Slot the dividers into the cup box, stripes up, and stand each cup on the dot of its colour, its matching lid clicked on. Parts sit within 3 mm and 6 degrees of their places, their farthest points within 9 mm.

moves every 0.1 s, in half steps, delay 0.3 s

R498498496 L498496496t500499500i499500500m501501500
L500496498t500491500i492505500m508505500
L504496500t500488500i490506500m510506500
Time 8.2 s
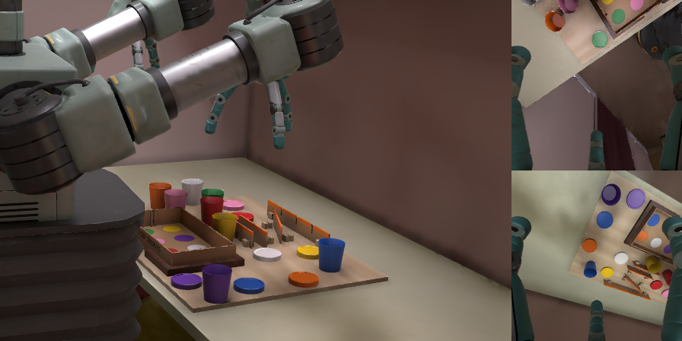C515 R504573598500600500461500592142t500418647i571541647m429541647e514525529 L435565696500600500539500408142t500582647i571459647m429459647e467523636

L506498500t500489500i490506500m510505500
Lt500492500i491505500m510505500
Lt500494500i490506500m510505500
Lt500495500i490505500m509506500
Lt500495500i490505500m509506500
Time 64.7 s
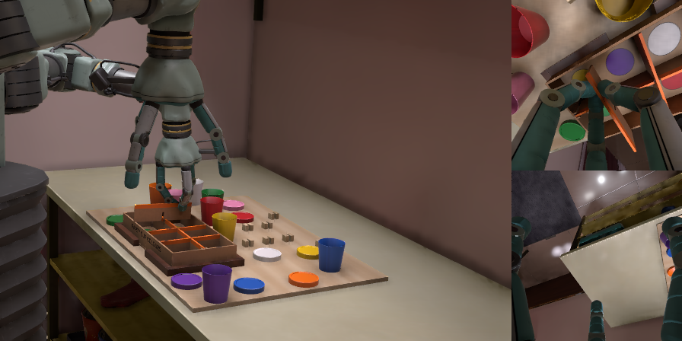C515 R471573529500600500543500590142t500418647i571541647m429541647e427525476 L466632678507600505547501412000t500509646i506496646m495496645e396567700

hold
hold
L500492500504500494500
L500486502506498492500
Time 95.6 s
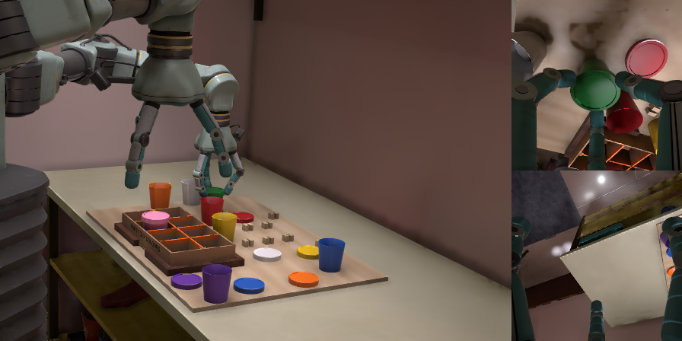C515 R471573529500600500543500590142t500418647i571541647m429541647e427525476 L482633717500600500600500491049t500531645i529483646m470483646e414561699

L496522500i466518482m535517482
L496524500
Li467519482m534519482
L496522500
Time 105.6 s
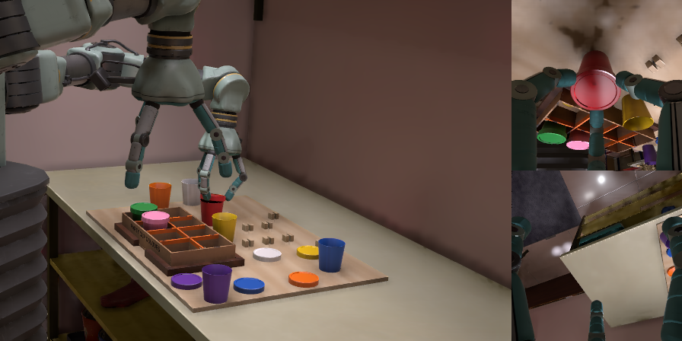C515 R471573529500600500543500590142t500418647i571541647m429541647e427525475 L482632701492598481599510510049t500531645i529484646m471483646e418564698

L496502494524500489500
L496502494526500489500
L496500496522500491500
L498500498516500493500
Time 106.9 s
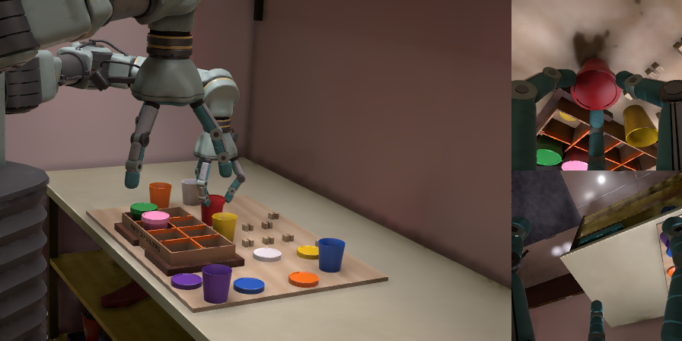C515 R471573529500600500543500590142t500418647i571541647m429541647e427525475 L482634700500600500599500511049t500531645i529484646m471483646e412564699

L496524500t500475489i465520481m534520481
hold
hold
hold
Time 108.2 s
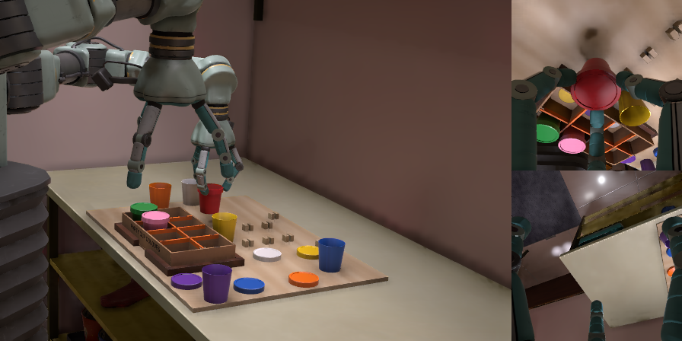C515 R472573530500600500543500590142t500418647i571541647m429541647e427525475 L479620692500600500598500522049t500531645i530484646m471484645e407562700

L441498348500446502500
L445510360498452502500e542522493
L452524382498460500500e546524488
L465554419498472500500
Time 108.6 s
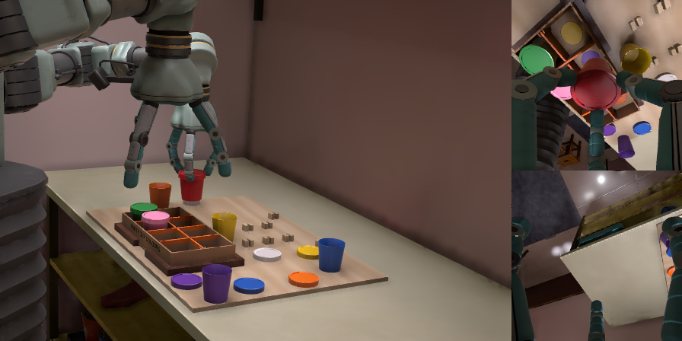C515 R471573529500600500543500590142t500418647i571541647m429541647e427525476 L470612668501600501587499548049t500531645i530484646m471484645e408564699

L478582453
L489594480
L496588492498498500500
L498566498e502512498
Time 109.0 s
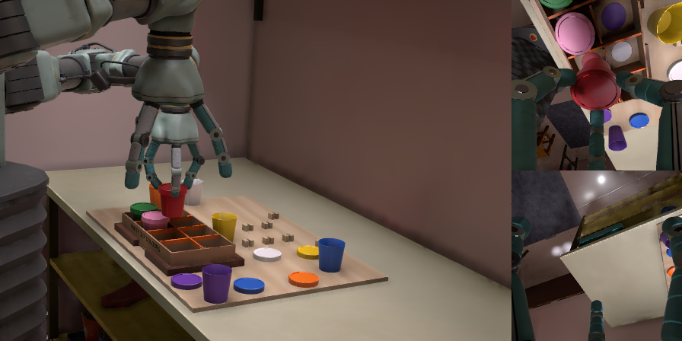C515 R471573529500600500543500590142t500418647i571541647m429541647e427525476 L464616651501600501576499565049t500531645i530484646m471484645e413567699

L498544498e502512498
L496522498
hold
hold
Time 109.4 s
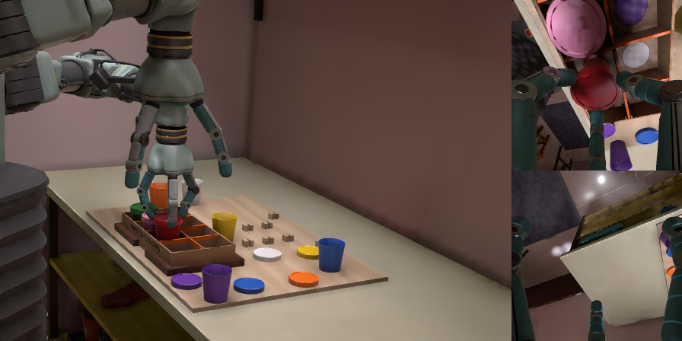C515 R471573530500600500543500590142t500418647i571541647m429541647e427525476 L463631648500600500574500567049t500531645i530484646m471484645e413570698

hold
hold
L498498500t500487496i481510493m519510493
Lt500501500i499500500m501500500
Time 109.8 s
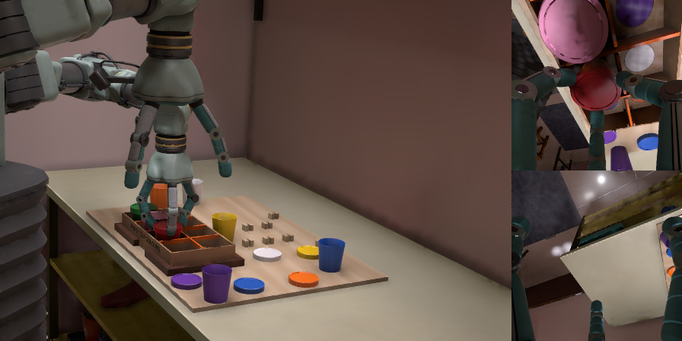C515 R471573529500600500543500590142t500418647i571541647m429541647e427525476 L463633648500600500574500567049t500531645i530484646m471484645e413570698

L498496500t500501500i501499500m499499500
L498492500t500502500i502499500m498499500
L498480498t500503500i503499500m498499500
L500466496t500505500i504498500m496498500
L513462484i503497500
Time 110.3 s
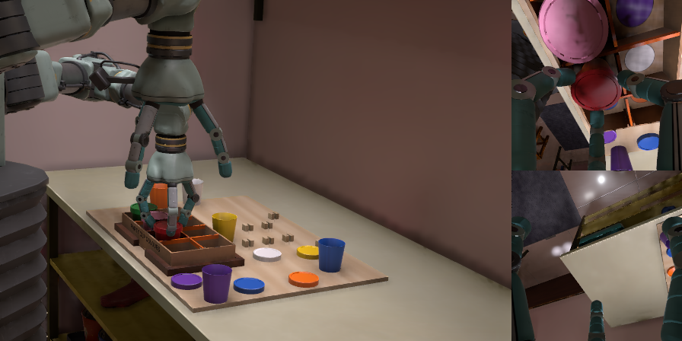C515 R471573529500600500543500590142t500418647i571541647m429541647e427525476 L463633648500600500574500567054t500534646i531483646m469483646e413570698

L529468467t500503501m497498501
L556480440t500502501i501498501
L579490417
L599494400t500501500
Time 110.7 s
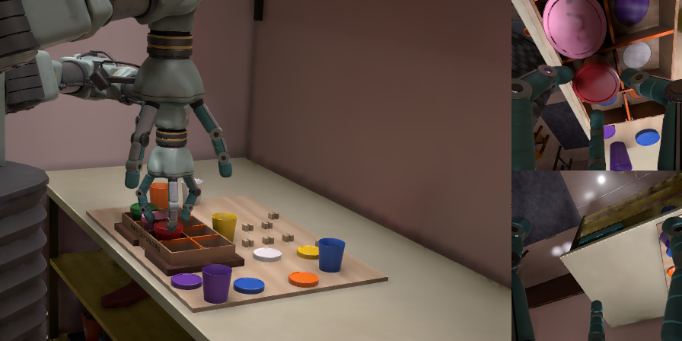C515 R471573529500600500543500590142t500418647i571541647m429541647e427525476 L464629647501600500574500567063t500539646i535481646m466481646e416569698

L604496392
L606496390
L606496390
L602496392e624456398
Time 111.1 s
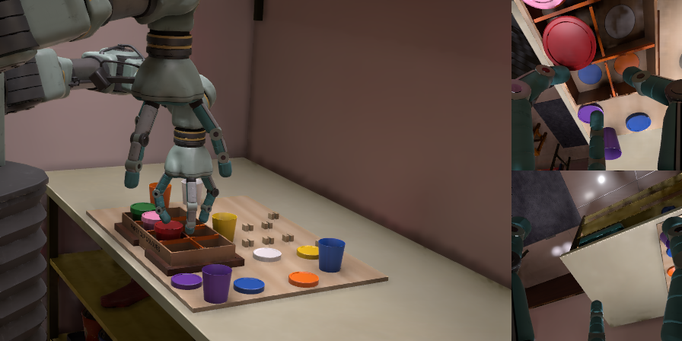C515 R472573529500600500543500590142t500418647i571541647m429541647e427525476 L477628635500600500574500567066t500541647i536479647m465480647e438562690

L595498401
L575504421
L552510444
L527510469
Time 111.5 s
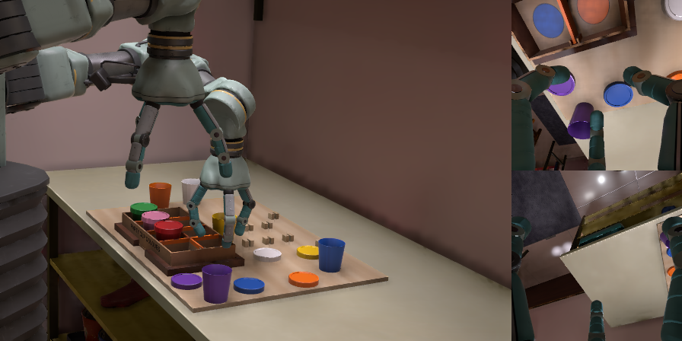C515 R471573529500600500543500590142t500418647i571541647m429541647e427525476 L494628618500600500574500567066t500541646i536479647m465480647e459555675

hold
hold
hold
hold
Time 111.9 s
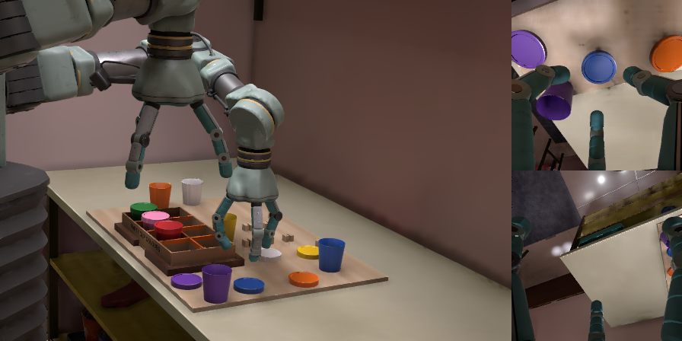C515 R472573529500600500543500590142t500418647i571541647m429541647e427525476 L503629609500600500574500567066t500541646i536479647m465480647e466554667

hold
L498512500
L498528500
L498552500
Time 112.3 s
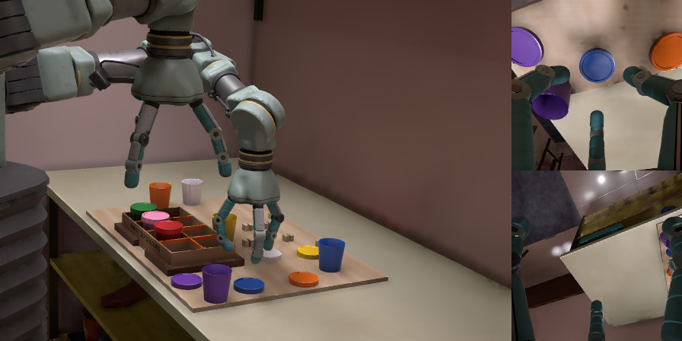C515 R471573529500600500543500590142t500418647i571541647m429541647e427525476 L503629609500600500574500567066t500541646i536479647m465480647e466554667

L498566500
L500568500
L500560502
L500544502
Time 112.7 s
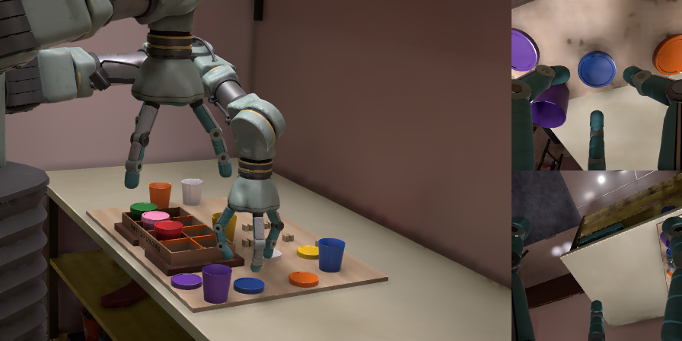C515 R471573529500600500543500590142t500418647i571541647m429541647e427525476 L503636609500600500574500567066t500541646i536479647m465480647e467556666

L498528500t500496500i496502500m504502500
Lt500489500i490506500m510506500
L496502498500500500500t500493499i490505498m510505498
Lt500484495i477513492m522512492
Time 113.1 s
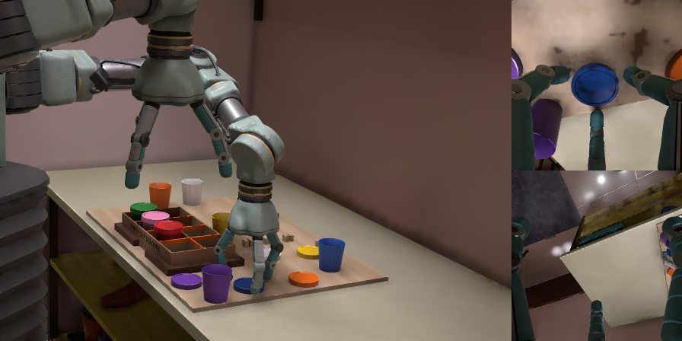C515 R471573529500600500543500590142t500418647i571541647m429541647e427525476 L504645609500600500574500567064t500540646i535480647m465480647e468560665

Lt500475490i467519483m531518483
Lt500473488i465520481m533519481
Li466520482m531518483
hold
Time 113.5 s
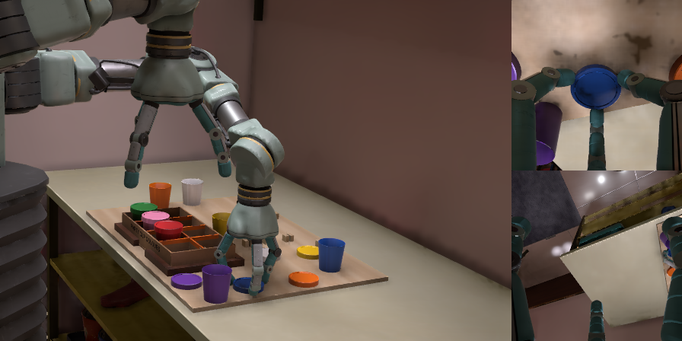C515 R471573529500600500543500590142t500418647i571541647m429541647e427525476 L503646609500600500574500567050t500533646i530483646m473484646e468560665

Lt500474489
L504490504
L512474512498500498500
L533446527494500498500
L558412546490500496500
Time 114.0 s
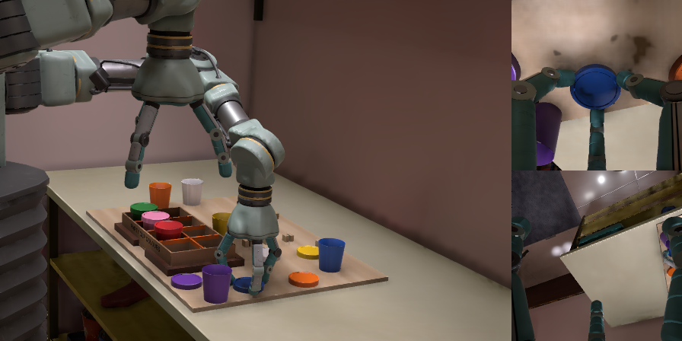C515 R471573529500600500543500590142t500418647i571541647m429541647e427525476 L503646609500600500574500567050t500532645i530483646m473485645e468560665

L580396567488500496500i467522482
L597402581486500496500e486470514
L605428588484500497500
L611456590482500497500
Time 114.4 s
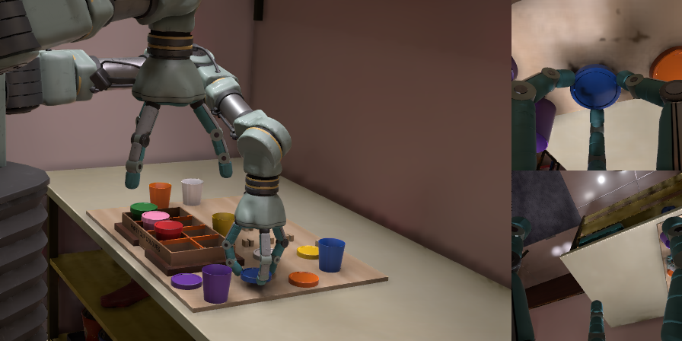C515 R472573529500600500543500590142t500418647i571541647m429541647e427525476 L510637614501600497574501567049t500532645i530482646m473485645e465557669

L611480588484500495500
L605492584486500494500
L589500571488500494500
L564508554490500496500
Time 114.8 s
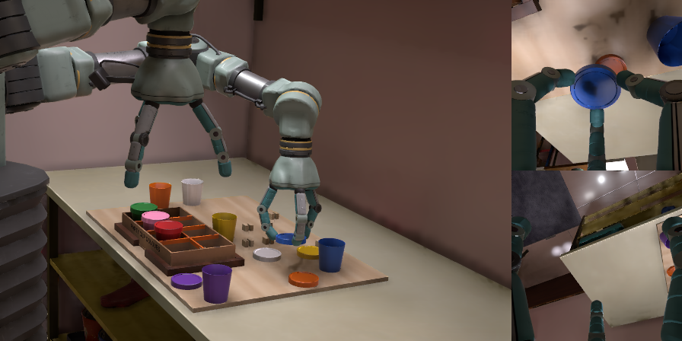C515 R471573529500600500543500590142t500418647i571541647m429541647e427525476 L527626628502599488574507567049t500532645i530483646m473485645e465555669

L539510535
hold
hold
hold
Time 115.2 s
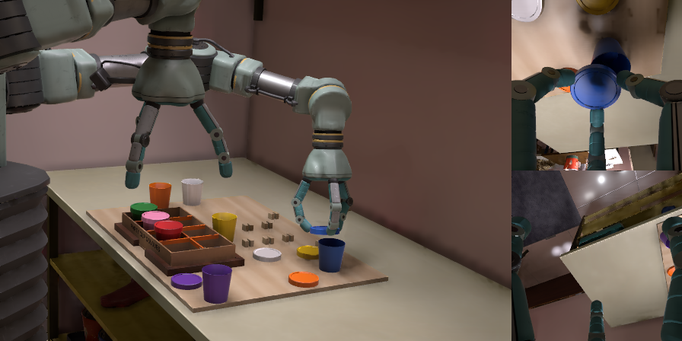C515 R472573529500600500543500590142t500418647i571541647m429541647e427525475 L541627639504598480574511566049t500532645i530483646m473485645e470557663

Li467523481m531517483
hold
hold
hold
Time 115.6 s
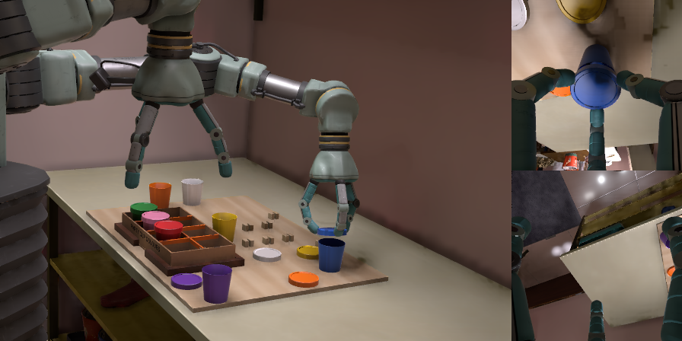C515 R471573529500600500543500590142t500418647i571541647m429541647e427525475 L543628640504598480574511566049t500532645i530483646m473485645e471558662

hold
L494496498
hold
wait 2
L498504498m530519483
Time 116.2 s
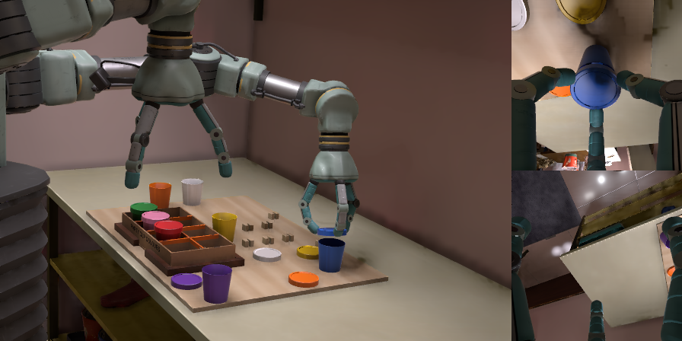C515 R471573529500600500543500590142t500418647i571541647m429541647e427525475 L543628640504598480574510566050t500532645i531484646m473484645e470558662

L498512500
L498516500
L498516498
L498510494
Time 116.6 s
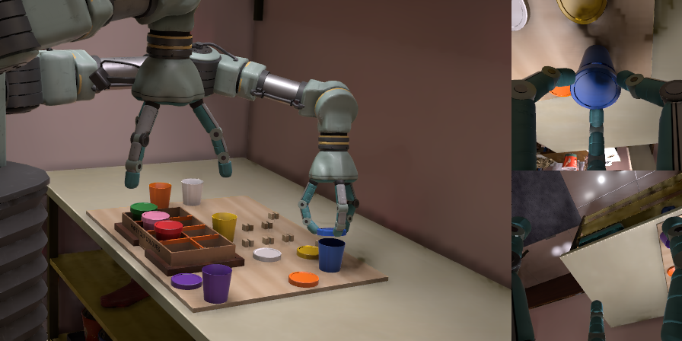C515 R471573529500600500543500590142t500418647i571541647m429541647e427525475 L543629640504598480574510566050t500532645i530484646m473485645e471558662

L498506492
L498502492
L498500492504500500500
L498500492512500502500
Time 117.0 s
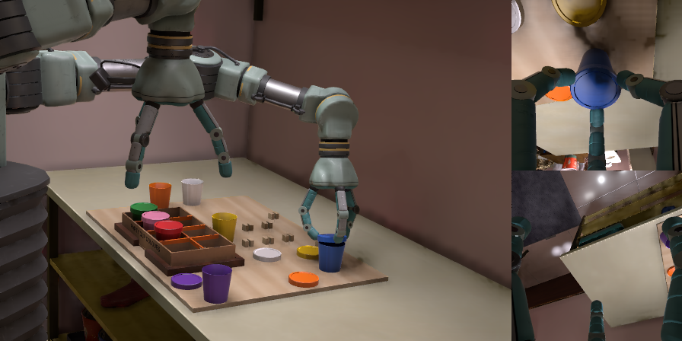C515 R471573529500600500543500590142t500418647i571541647m429541647e427525475 L543632640504598480574510566050t500532645i530484646m473485645e471559661

L496500492520500503500
L496500494526500505500
L496500494526500505500
L498500498524500505500
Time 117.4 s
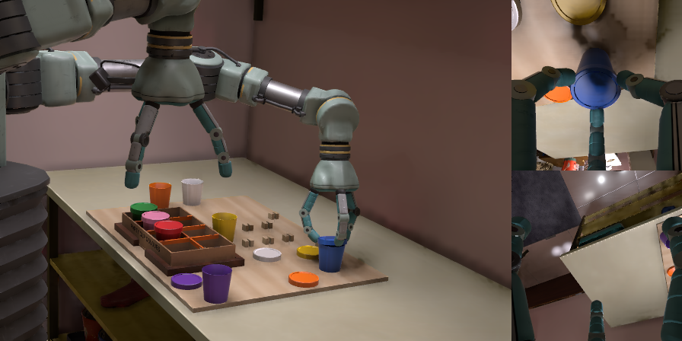C515 R471573529500600500543500590142t500418647i571541647m429541647e427525475 L543632639504599484574508567050t500532645i530484646m473485645e472559659

L498500498518500503500
hold
hold
hold
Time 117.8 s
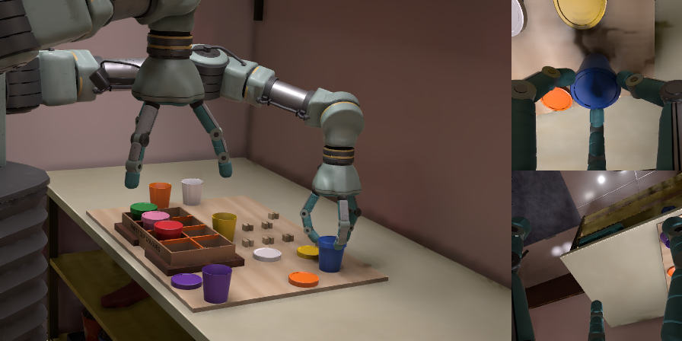C515 R471573529500600500543500590142t500418647i571541647m429541647e427525475 L543633639501600497574502567050t500532645i530484646m473485645e474558656

hold
hold
L496504498
L496514498
L496520498
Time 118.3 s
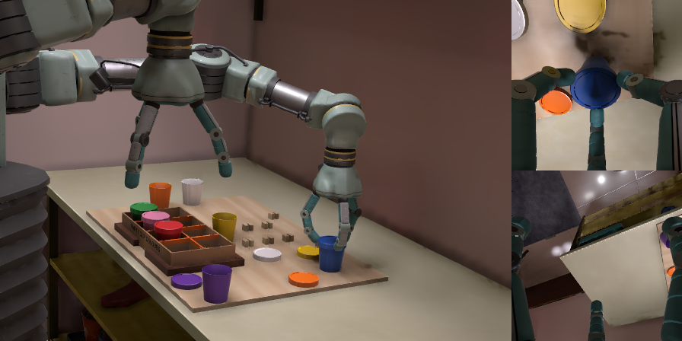C515 R471573529500600500543500590142t500418647i571541647m429541647e427525476 L543633639500600500574500567050t500532645i530484646m473485645e475557654

L494524498m529519484
L496526500
L496526500i465519482m531517482
hold
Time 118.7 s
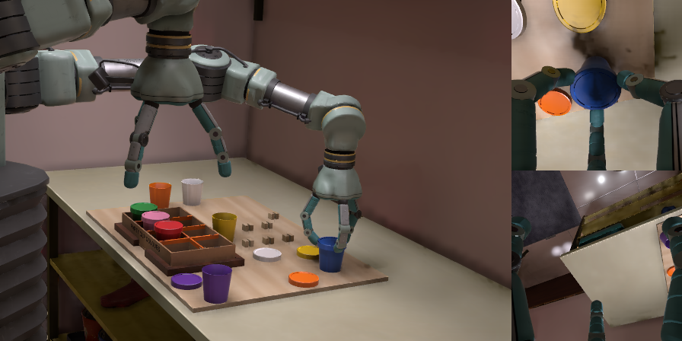C515 R471573529500600500543500590142t500418647i571541647m429541647e427525476 L543635639501600500574500567049t500533645i530484645m473485645e476558654

hold
hold
hold
L494506500
